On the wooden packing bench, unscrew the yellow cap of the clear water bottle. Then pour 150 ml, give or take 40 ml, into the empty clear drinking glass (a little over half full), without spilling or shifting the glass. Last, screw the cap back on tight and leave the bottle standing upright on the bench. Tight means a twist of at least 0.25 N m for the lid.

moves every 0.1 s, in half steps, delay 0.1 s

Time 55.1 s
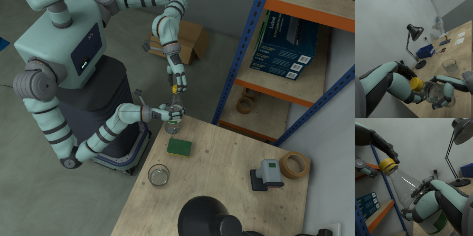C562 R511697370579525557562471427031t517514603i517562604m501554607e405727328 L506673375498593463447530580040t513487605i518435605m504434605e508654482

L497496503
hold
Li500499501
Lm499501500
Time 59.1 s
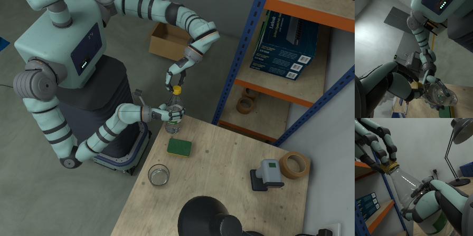C562 R511697369579524557562472426031t518514603i516562604m501554607e405727328 L506672375498593464586520547020t515477604i518447604m503442604e506664462

Lt494489497
R498496504497498500500 Lt494491497i499504499m501504499
Lt498496499i500502499m500502499
Lt500501500i500499500m500499500
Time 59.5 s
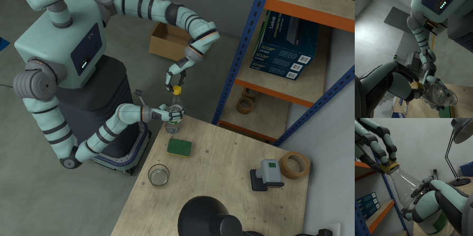C562 R511697369578524557562473427031t518514603i516562604m501554607e405727328 L506672375498593464586520547020t515477604i518447605m503441605e506664462

hold
Lt499501500i500498500m500498500
Lt499502500i500497500m500497500
Lt498504500i500494500m500495500
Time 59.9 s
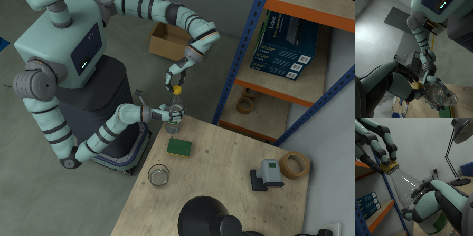C562 R511697369578524558562472427031t518514603i516562604m501554607e405727328 L506672375498593464586520547024t517479604i518446605m503440605e506664462

Lt497508500i500490500m500494500
R497496503 Lt496509500m500497500
Lt496508500
Lt498502500
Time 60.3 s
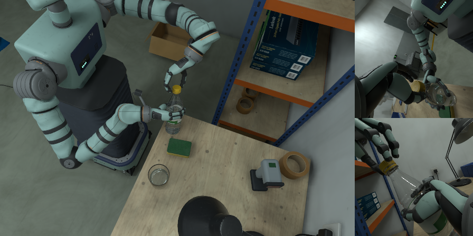C562 R511697369578524557562472427031t516514603i517562604m501554607e405727328 L506672375498593464586520547039t514487604i518436605m503435605e506664462

hold
L497498503500498500500i499499501m501500501
L497498503501488504500t500498501
L498498504501474510500t500499500
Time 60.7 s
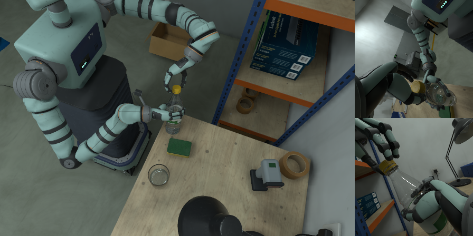C562 R511697369578524557562472427031t516514603i517562604m501554607e405727328 L506672375498593464585521549041t512488604i518434605m503435605e506664462

L498496504501462516500
L497496503501454518500
L497498503501446521500
L498496504499444523500
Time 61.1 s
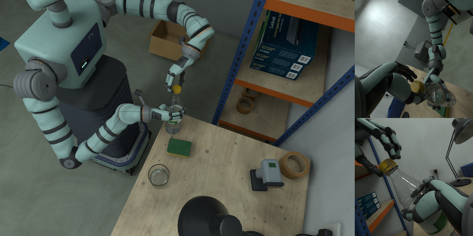C562 R511697369578524557562472427031t516514603i517562604m501554607e405727328 L506672375498594465562529573040t513487604i517434606m504435606e507666468

L498496504498462516500
hold
L497498500500498500500
hold
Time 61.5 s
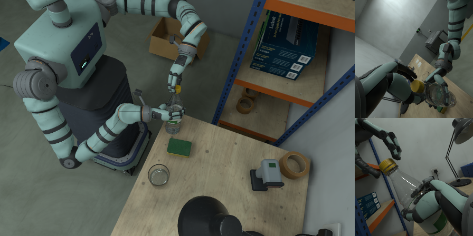C562 R511697370578524557562472427031t516514603i517562604m501554607e405727328 L506672375497593464542534584040t513487604i517434606m504435606e508667476

hold
hold
hold
hold
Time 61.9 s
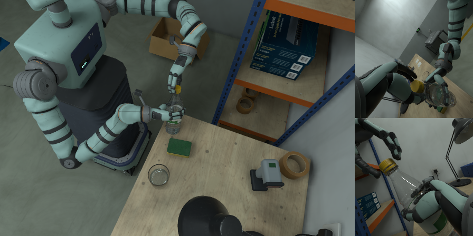C562 R511697369578524557562472427031t516514603i517562604m501554607e405727328 L506672375497593464541534585040t513487604i517434606m504435606e508667475

L501496499506500503500t500495501i500506500m500506500
L506494494511500506500
Lt500495500i500506500m500506500
Lt500495500i500507500m500506500
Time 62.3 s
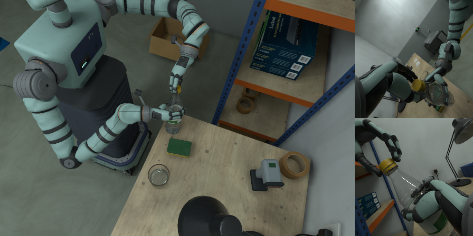C562 R511697369578524557562472427031t516514603i517562604m501554607e405727328 L507672374495595469541531586032t513483605i517439606m504440606e508665473

Lt500494500i500507500m500506500
Lt500500499i500502500m500506500
L497498503t501492498i500507498m500503499
Lt502477493i500516495m500506497
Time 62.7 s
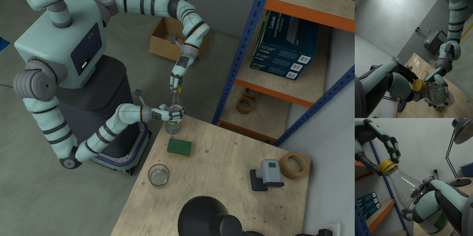C562 R511697370578524557562472427031t516514603i517562604m501554607e405727328 L507672374495595469541531586027t512483605i518443606m504444606e508665473

Lt504464486i499523491m500510495
hold
Li499523491m500511496
L499498501501502499500t505465485i500524490m501511495
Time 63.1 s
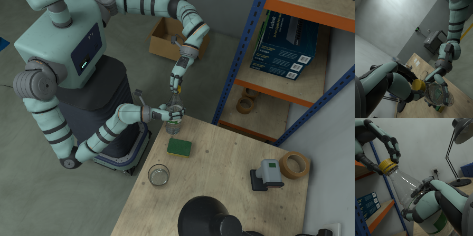C562 R511697369578524557562472427031t516514603i517562604m501554607e405727328 L507672374495595469541531586024t512480604i516444606m503445605e508665473

L499498501500508497500t505462482i500527488m501512494
L497498503499516496500
L497498503499522493500t504463483m500512495
L497496503499526490500
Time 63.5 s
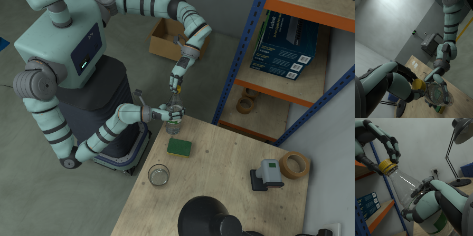C562 R511697370578524557562472427031t516514603i517562604m501554607e405727328 L507672374494595469549530582023t514480604i517444606m504445605e508665471

L499496501499528490500
L499498501499528490500
L497498503499526490500
L496496501497524491500t498463483m501510496
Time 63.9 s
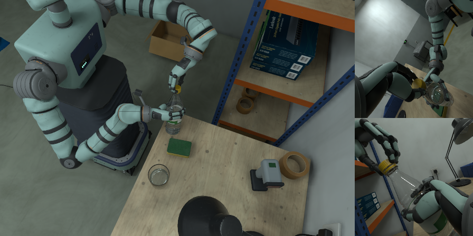C562 R511697369578524557562471427031t516514603i517562604m501554607e405727328 L507672374495595469567526570022t518480604i517444606m503447604e507665466

L497496503499522493500
L497498503500518494500
Lt495463483
L497496503500504497500
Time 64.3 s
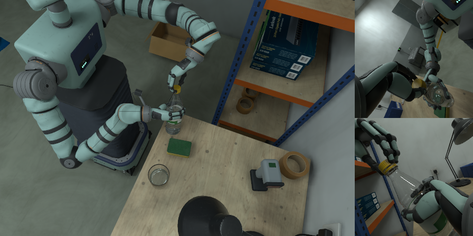C562 R511697369579524557562471427031t516514603i517562604m501554607e405727328 L507672374494595469577524559021t519479604i517443606m503447604e506664462

Lt493464483
hold
hold
hold
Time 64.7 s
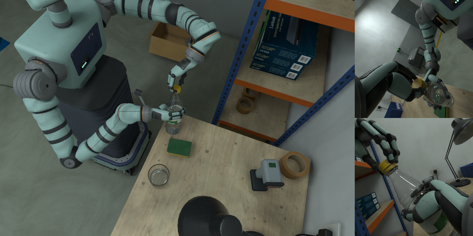C562 R511697369579524557562471427031t516514603i517562604m501554607e405727328 L507672374495595469577524559022t519479604i517443606m502447604e506664462

Lt492463483
hold
L497498506500508497500
L497498506500512494500t492463483
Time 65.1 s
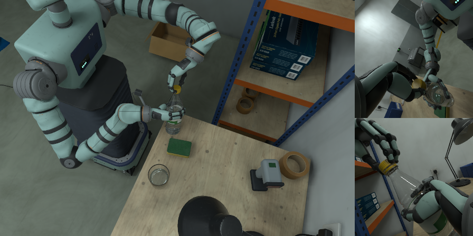C562 R511697369579524557562471427031t516514603i517562604m501554607e405727328 L507672374495595469578523558022t517480604i517443606m502447605e506664462

L497498503500514494500
L497498503499512496500
Lt492463483
L498498504500504497500
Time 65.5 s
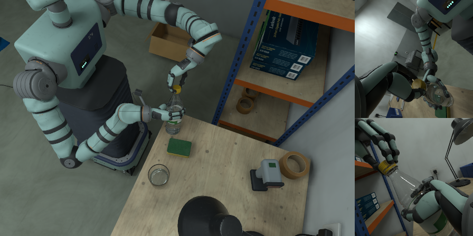C562 R511697369579524557561471427031t516514603i517562604m501554607e405727329 L507672374495595469583522552022t517480604i517443606m502447605e505663460

Lt491463482
hold
hold
hold
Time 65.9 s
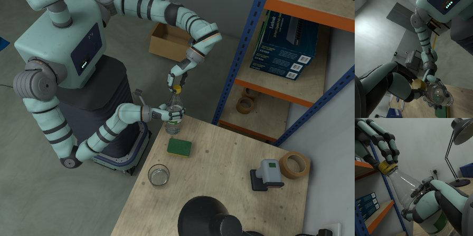C562 R511697369579524556561471426031t516514603i517562604m501554607e405727329 L507673375495595469583521552022t515480604i517443606m502446605e505663460

hold
Lt492464482m502511495
Rt503538487i501482496
hold
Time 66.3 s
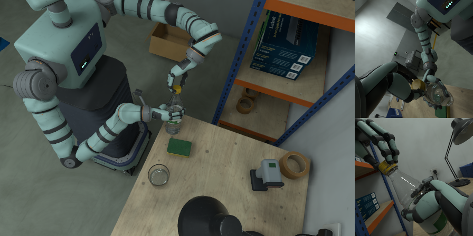C562 R511697369579524556561471426031t516514603i517562604m501554607e405727329 L507673374495595469583521552022t514480604i517443606m502446605e505663460

hold
Lt496471489i500521492m501509497
L497496503500502500500t497490498i500508498m501503499
L497496503500500500500t501501500i500499500m500499500
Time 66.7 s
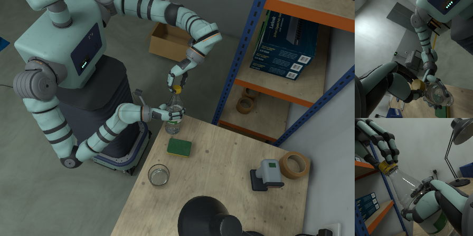C562 R511697369579524556561472426031t517514603i517562604m501554607e405727329 L507672375495595469583521552023t512480604i516443606m503445605e505663460

Lt500501500i500499500
Lt498501500i500499500m500498500
L497498503500500500500t498502500i500499500m500498500
Lt498505500i500496500m500494500
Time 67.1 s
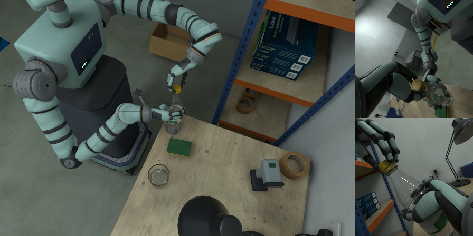C562 R511697369578524557562471427031t517514603i517562604m501554607e405727328 L507672375495595469582521552028t514482605i516440606m502443605e505663460

L497496503t499507499i501492499m501490499
L497496503500498500500t500504500m501492500
L497496503i501497500m501496500
hold
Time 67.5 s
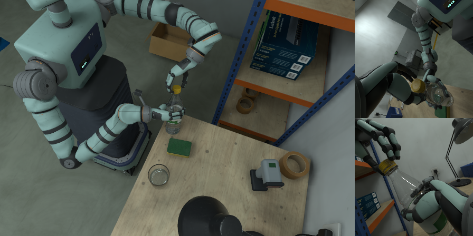C562 R511697369578524557562472427031t517514603i517562604m501554607e405727328 L507672375495595469582522553041t512488604i517434605m503435605e505663460

L497496503500498500500t500499500
Li500501500
L498494504500498500500t500501500i500499500m500499500
L498478510501496501500t500501500
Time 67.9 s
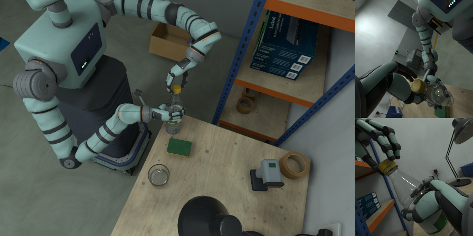C562 R511697369578524557562472427031t517514603i517562604m501554607e405727328 L507672375495595469581522554041t513487604i518434606m504434605e505663461

L500460514500492503500t500503500i500498500m500497500
L500460514498488504500t500503500i500497500m500497500
L498468513500486506500
L497480508501490504500
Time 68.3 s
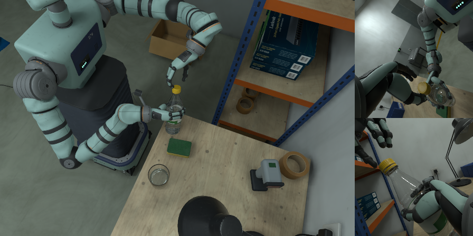C562 R511697369578524557562472427031t517514603i517562604m501554607e405727328 L508665377495595469576524560046t512490605i518431606m504431605e506660463

hold
hold
hold
hold
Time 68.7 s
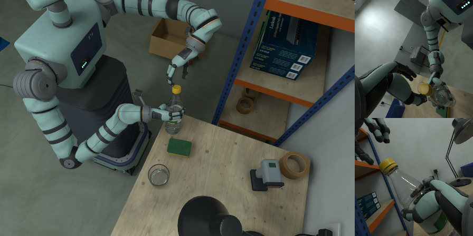C562 R511697369578524557562472427031t517514603i517562604m501554607e405727328 L508664377495595469574524563047t512491605i518431606m504431605e506659464

hold
hold
hold
hold
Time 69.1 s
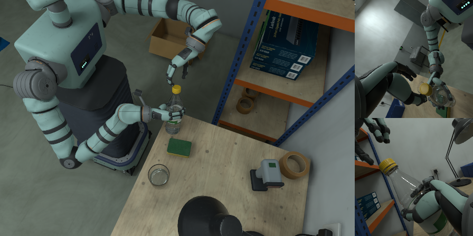C562 R511697369578524557562472427031t517514603i517562604m501554607e405727328 L508664377495595469574524563047t512491605i518431606m504431605e506659464

hold
hold
hold
hold
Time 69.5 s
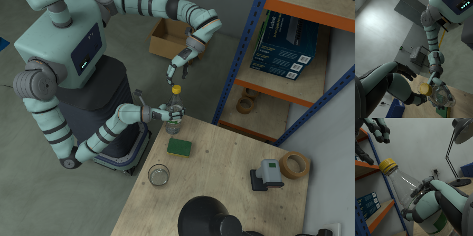C562 R511697369578524557562472427031t517514603i517562604m501554607e405727328 L508664377495595469574524563047t512491605i518431606m504431605e506659464

R504494507507498499500 L500492517
R512490513514498498500 L505488534
R521488519520496498500 L507486554
R525492523526496495500 L510488568e507496557
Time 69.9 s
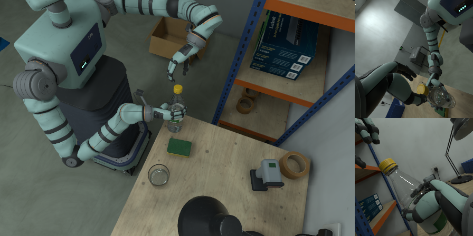C562 R513696371578519560563477426031t517514603i517562604m501554607e406728330 L508663382495595469574524563047t512491605i518431606m504431605e507659467

R526508522528496495500 L512488577
R525526520527496496500 L511488581
R518538516520496498500e496520540 L509488577
R508542512511498497500e489516529 L509488571
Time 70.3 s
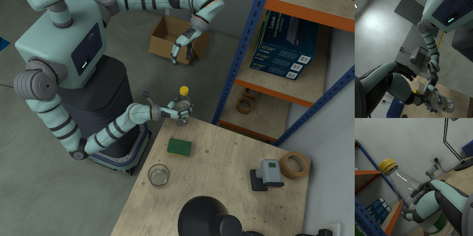C562 R519700376576503565565490425031t517514603i517562604m501554607e409732339 L512661399495595469574525563047t512491605i518431606m504431605e508659481

R501532504507500499500t501539486i500481495m504478490e490512518 L506488558
R499522501e493506510 L503492544
R499516499 L502494523
R499514499
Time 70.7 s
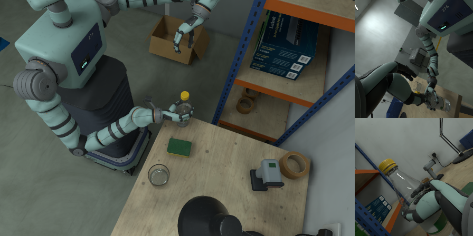C562 R520707377575499566566493425030t516514603i517561603m500554607e407735344 L513659410495595469574525563047t512491605i518431606m504431605e507659492

R497508500 L497498500
hold
hold
hold
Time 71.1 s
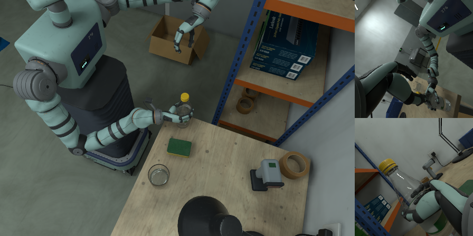C562 R520709377575499566566493425030t516515603i517561603m500554607e406736345 L514659410495595469574524563047t512491605i518431606m504431605e507658492

hold
hold
hold
hold
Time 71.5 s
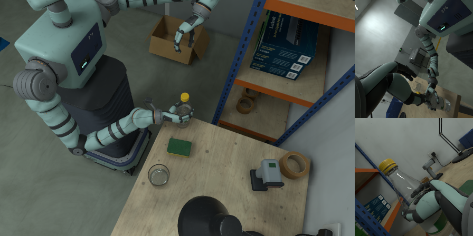C562 R520709377575500566566493425030t516515603i517561603m500554607e406736345 L514659410495595469574524563047t512491605i518431606m504431605e507658492

hold
hold
R497498500t501532491i500485497m503484494
Rt500513498i500494499m502493498
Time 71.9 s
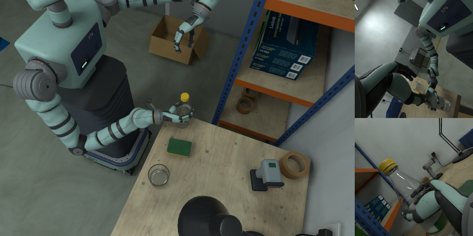C562 R520709377575500566566493425030t516514603i517561603m500554607e406736345 L514659410495595469574524563047t512491605i518431606m504431605e507658492

Rt500499500i500501500m499500500
Rm499501500
Rt500501500i500501500m499501499
Rt499500500m500500499
